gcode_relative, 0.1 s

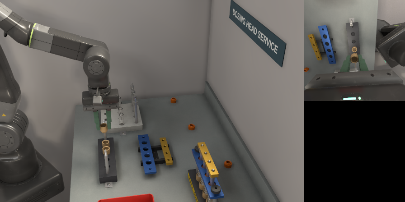R 277 -257 143, 0 1 -100, -83 56 0, 24. Camera -255 -1082 809, 58 64 -51, 73 -68 -2

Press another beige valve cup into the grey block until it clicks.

G91 G1 X-4.9 Y-6.8 Z-18.5 A0.0 B0.0 C0.0 S0.0
